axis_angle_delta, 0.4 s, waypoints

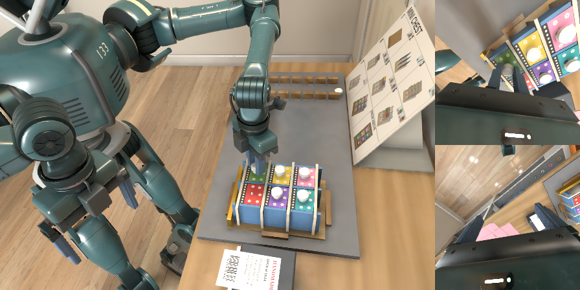R 373 -195 258, 0 0 -100, 0 100 0, 110. L 430 159 108, 0 0 -100, 92 -40 0, 23. Base. Camera 749 -303 706, -50 54 -68, 79 60 -11

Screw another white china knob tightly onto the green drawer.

right position: 0.0 0.0 0.0
left position: 0.0 0.0 -0.1; rotation: 0.00 0.00 -1.00 55.2; gripper: 1.4
base: 0.0 0.0 0.0
